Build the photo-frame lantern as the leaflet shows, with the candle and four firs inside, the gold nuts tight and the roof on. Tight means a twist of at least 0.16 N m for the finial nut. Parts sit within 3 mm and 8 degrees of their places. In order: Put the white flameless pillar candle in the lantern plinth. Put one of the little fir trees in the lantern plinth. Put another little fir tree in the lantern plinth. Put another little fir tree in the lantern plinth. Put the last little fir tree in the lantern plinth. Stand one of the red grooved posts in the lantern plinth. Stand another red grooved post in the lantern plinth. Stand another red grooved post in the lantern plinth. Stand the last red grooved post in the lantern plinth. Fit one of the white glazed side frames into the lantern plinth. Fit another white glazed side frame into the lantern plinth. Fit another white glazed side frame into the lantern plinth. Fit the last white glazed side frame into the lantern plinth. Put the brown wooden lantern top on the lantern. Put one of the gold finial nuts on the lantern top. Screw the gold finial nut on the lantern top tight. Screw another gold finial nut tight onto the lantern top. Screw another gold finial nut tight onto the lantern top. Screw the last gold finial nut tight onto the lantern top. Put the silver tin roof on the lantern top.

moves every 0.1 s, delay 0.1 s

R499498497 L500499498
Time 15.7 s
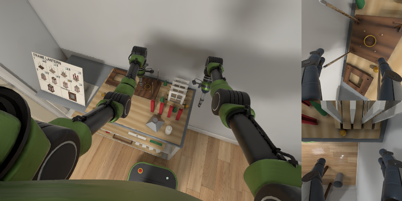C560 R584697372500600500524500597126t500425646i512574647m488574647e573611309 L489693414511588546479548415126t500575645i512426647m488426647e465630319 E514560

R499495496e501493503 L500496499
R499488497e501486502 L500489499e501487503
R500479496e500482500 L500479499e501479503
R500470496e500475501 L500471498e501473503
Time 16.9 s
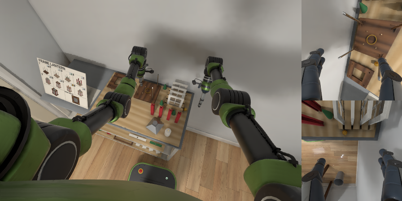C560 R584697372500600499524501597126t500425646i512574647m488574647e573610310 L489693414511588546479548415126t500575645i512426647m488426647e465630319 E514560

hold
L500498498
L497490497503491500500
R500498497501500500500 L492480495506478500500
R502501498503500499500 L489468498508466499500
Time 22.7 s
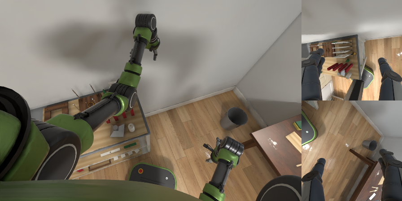C560 R596720289523591535550458575126t500425646i512574647m488574647e543652211 L491648412461591515592537512126t500575645i512426647m488426647e472623325 E514560

B496503457
B497502468
B498501480
hold
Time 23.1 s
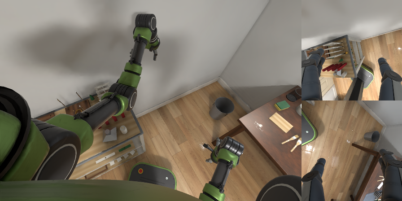C560 R596720289523591535550458575126t500425646i512574647m488574647e543652212 L491648412461591516592537512126t500575645i512426647m488426647e472623325 E514560

hold
hold
B500500500 E508499
E530497
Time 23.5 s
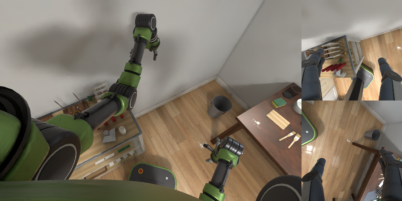C560 R596720289524591535550458575126t500425646i512574647m488574647e544652211 L491648412462591515592537512126t500575645i512426647m488426647e472623325 E514560

E563494
E597490
E625487
E639485
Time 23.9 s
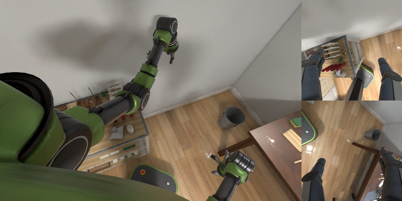C559 R605720269530591530564458564126t500425646i512574647m488574647e538652203 L526648410465591523593537494126t500575645i512426647m488426647e490624329 E525559

E638486
E621488
E591491
hold
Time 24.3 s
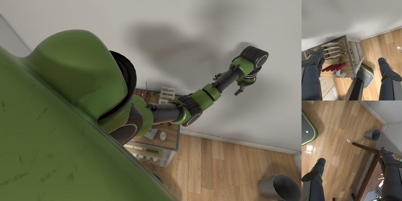C555 R608721207541591510588458520126t500425646i512574647m488574647e517653187 L616649369483591538575537446126t500575645i512426647m488426647e542625319 E557556

hold
hold
hold
hold
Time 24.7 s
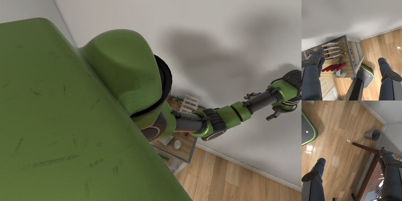C554 R602721188542591502590458504126t500425646i512574647m488574647e508653185 L639650346490591540564537433126t500575645i512426647m488426647e558625310 E568555

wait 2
L489502498498501500500t500499500i500501500m500501500
L478505495496501499500t500494502i500505502m500505502
L463512493495501499500t500497500i500503500m500503500
L453518491494501498500t500492500i500509500m500509500
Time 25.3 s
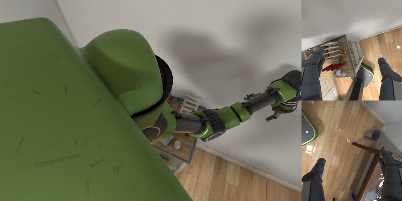C554 R602721188542591502590458503126t500425646i512574647m488574647e508653185 L637650345490592539564536432126t500574646i512427647m488427647e556627310 E568555

L445525489494502499500t500495500i500501500m500501500
L441530488494502499500t500491503i500506502m500506502
L439535487493502499500t500496499i500504499m500504499
L439538487493502499500t500491499i500509499m500509499
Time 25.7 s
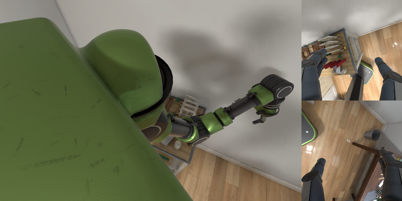C554 R602721188542591502590458503126t500425646i512574647m488574647e508653185 L623657342493594533563530428117t500566647i512432648m488432648e543638308 E568555

L439541487493502499500t500494498i500507498m500507498
L440542487493502500500t500491499i500509499m500509499
L440543488493502500500t500490500i500511500m500511500
L441543488493502500500t500489500i500512500m500512500
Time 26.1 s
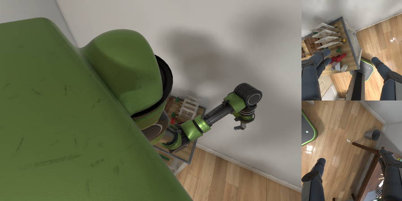C554 R602721188542591502590458503126t500425646i512574647m488574647e508654185 L604670338495596526562524425097t500557646i512443647m488443647e525649303 E568555

L441543488493502499500t500489500i500512500m500512500
L441543487493502499500t500489500i500512500m500512500
L441543487493502499500t500498500i500501500m500501500
L441543487493502500500t500492499i500507500m500507500
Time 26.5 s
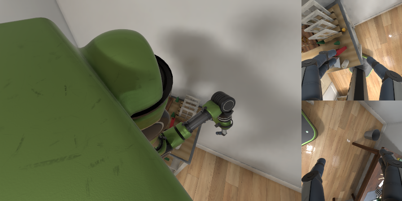C554 R602721188542591502590458503126t500425646i512574647m488574647e509654185 L586683334497598519560517422070t500544646i512457647m488457647e507655297 E568555

L441543488493501500500t500497500i500503500m500503500
L442543488493501500500t500495500i500505500m500505500
L443544488493501499500t500496500i500503500m500503500
L446544488494502499500t500487498i500509499m500509499
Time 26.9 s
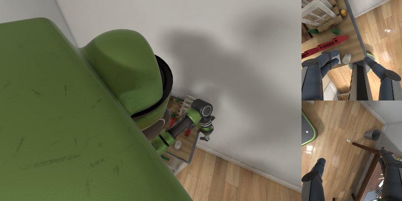C554 R602721188542591502590458503126t500425646i512574647m488574647e509654185 L568697330497599511559511420060t500539646i512461647m488461647e491657287 E568555

L452543489495502499500t500496500i500503500m500503500
L460541491496502500500t500502500i500501500m500501500
L471539493496501500500
L481534496i500498500m500498500
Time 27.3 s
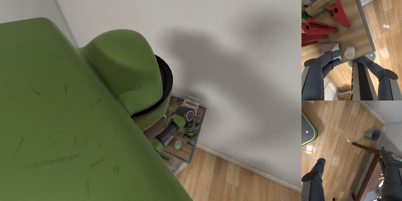C554 R603721188542591502590458503126t500425646i512574647m488574647e509654185 L552711327499600505557505418049t500532645i512466646m488466646e482656278 E568555

L490524498498500500500
hold
hold
hold
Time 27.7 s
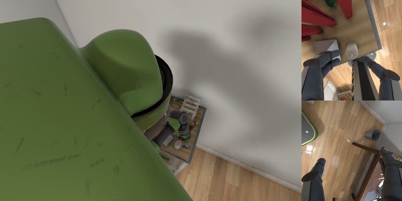C554 R603721188542591502590458503126t500425646i512574647m488574647e509654185 L548720326499600502557503418055t500536645i512464646m488464646e481655276 E568555

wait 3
L500500500
L501500500
hold
L501500499
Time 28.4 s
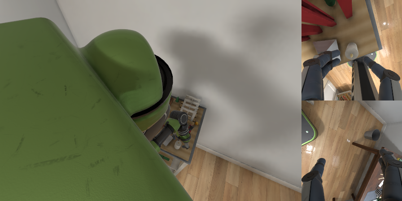C554 R603721188542591502590458503126t500425646i512574647m488574647e509654185 L548720326499600502557503418055t500537645i512464646m488464646e481655276 E568555

hold
hold
hold
L499508500
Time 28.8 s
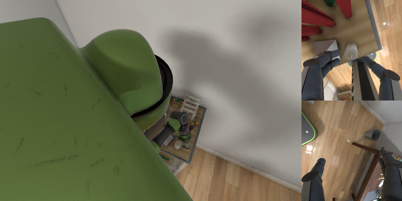C554 R603721188542591502590458503126t500425646i512574647m488574647e509654185 L548720326499600502557503418055t500537645i512464646m488464646e481655276 E568555

L498516500
L498523500
L498524500500501500500
L499521500
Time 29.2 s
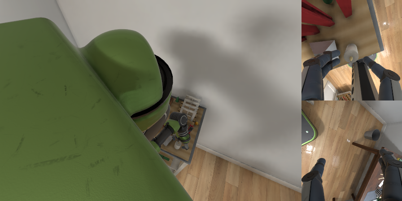C554 R603721188542591502590458503126t500425646i512574647m488574647e509654185 L548725326498600502557503418055t500537645i512464646m488464646e481656276 E568555

L499517500
hold
hold
hold
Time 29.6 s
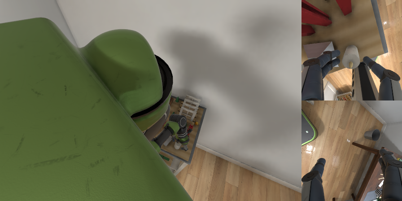C554 R602721188542591502590458503126t500425646i512574647m488574647e509654185 L548730326498600502556503417055t500537645i512464646m488464646e482656277 E568555

Lt500496500i500504500m500504500
Lt500495500i500505500m500505500
hold
Lt500495500i500505500m500505500
Lt500495500i500505500m500505500
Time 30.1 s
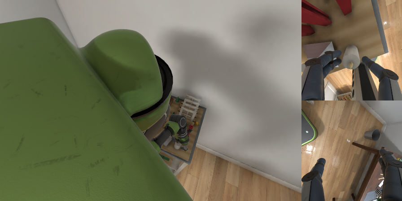C554 R603721188542591502590458503126t500425646i512574647m488574647e509654185 L548730326498600502556503417047t500533645i512468647m488468647e482656277 E568555

Lt500495500i500505500m500505500
Lt500495500i500505500m500505500
Lt500495500i500505500m500505500
Lt500495500i500505500m500505500
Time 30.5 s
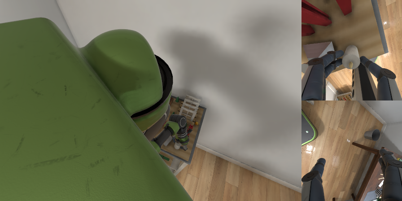C554 R603721188542591502590458503126t500425646i512574647m488574647e509654185 L548730326498600502556503417037t500527645i512473647m488473647e482656277 E568555

Lt500499500i500501500m500501500
Lt500495498i500503499m500504499
Lt500490497i500507498m500507498
Lt500486495i500510497m500510497
Lm500510497
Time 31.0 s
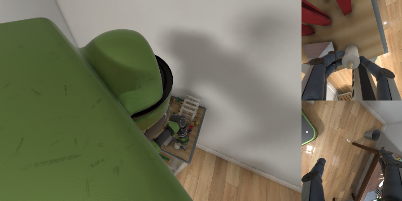C554 R603721188542591502590458503126t500425646i512574647m488574647e509654185 L548730326498600502556503417033t500525645i512475647m488475647e482656277 E568555

Li500511497m500511497
Lt500488497
hold
hold
L499490500500499500500
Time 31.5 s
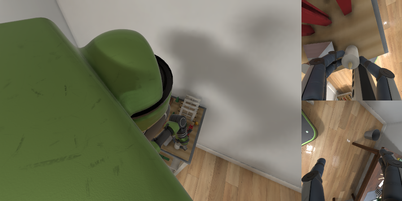C554 R603721188542591502590458503126t500425646i512574647m488574647e509654185 L548730326498600502556503417032t500524645i512475646m488475647e482656277 E568555

L499478500
L499463501501497499500
L498452503501496498500
L497442507501494497500
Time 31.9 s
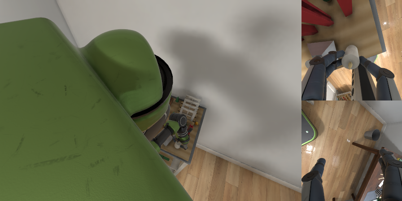C554 R602721188542591502590458503126t500425646i512574647m488574647e509654185 L548725326498600502557503418032t500524645i512475646m488475647e481656276 E568555

L495435512501492497500
L494432519501490496500
L492432526502488496500
L490436534503487495500
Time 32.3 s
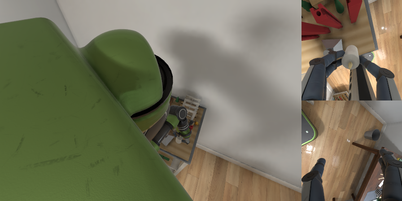C554 R603721188542591502590458503126t500425646i512574647m488574647e509654185 L547706329502600504563502423032t500524645i512475646m488475647e481655274 E568555

L487441541504485495500
L485450550504484494500
L483458557504483495500
L482468563504483496500
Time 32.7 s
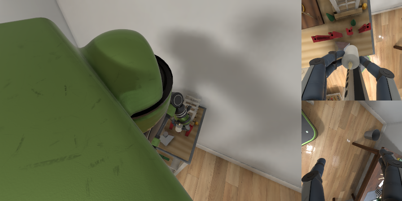C554 R603721188542591502590458503126t500425646i512574647m488574647e509654185 L544687341507599508575500433032t500524645i512475646m488475647e486656277 E568555

L481475566504483498500
L481482569503485499500
L480486570502486500500
L479489571501487501500
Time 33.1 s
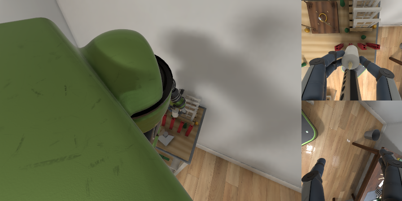C554 R603721188542591502590458503126t500425646i512574647m488574647e509654185 L538679362509599513585499448032t500524645i512475646m488475647e492657289 E568555

L478492571500488502500
L478497570499489503500
L478504570498490503500
L479514567497491504500
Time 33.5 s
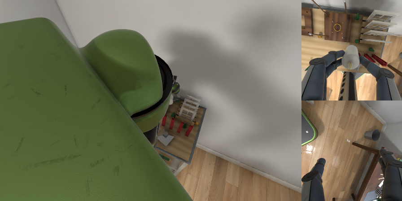C554 R603721188542591502590458503126t500425646i512574647m488574647e509654185 L532676384506599513592500460032t500524645i512475646m488475647e496655306 E568555

L480525564496492504500
L482537557495493504500
L484548549495494503500
L487557538495495503500
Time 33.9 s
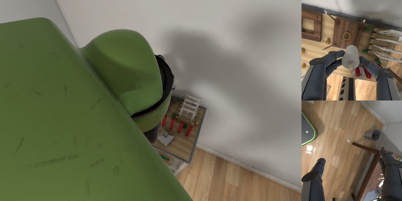C554 R603721188542591502590458503126t500425646i512574647m488574647e509654184 L526683405501600508595502468032t500524645i512475646m488475647e497650323 E568555

L490563528496496502500
L493564518497497502500
L496561510498497501500
L498553504499497501500
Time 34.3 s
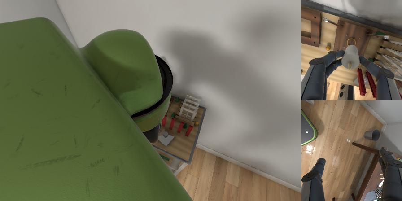C554 R603721188542591502590458503126t500425646i512574647m488574647e509654184 L522701416498600502596502473032t500524645i512475646m488475647e497645333 E568555

L499545501
L500535499500498500500
L500526499500499500500
L500515499
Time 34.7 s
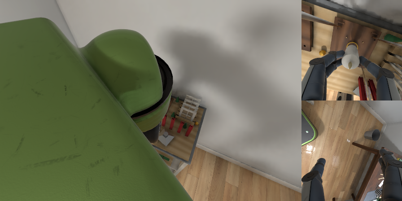C554 R602721188542591502590458503126t500425646i512574647m488574647e509654184 L522717417497600500597503476032t500524645i512475646m488475647e497642337 E568555

hold
hold
hold
hold
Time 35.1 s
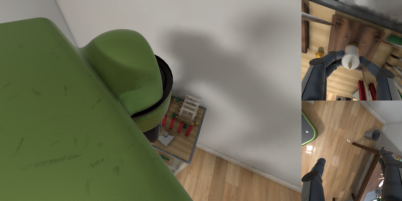C554 R602721188542591502590458503126t500425646i512574647m488574647e509654184 L522721417497600500597503476032t500524645i512475646m488475647e497641339 E568555

hold
hold
L500499498
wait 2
L500502497
L500504497500500501500
L500506497
L500505498
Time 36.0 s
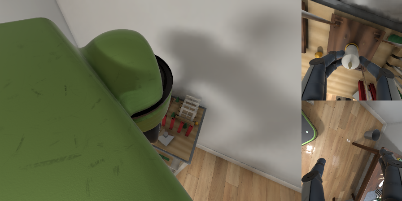C554 R602721188542591502590458503126t500425646i512574647m488574647e509654184 L522722417497600500597503476032t500524645i512475646m488475647e497641338 E568555

L500505498
L500505498
L500506499
L499506499
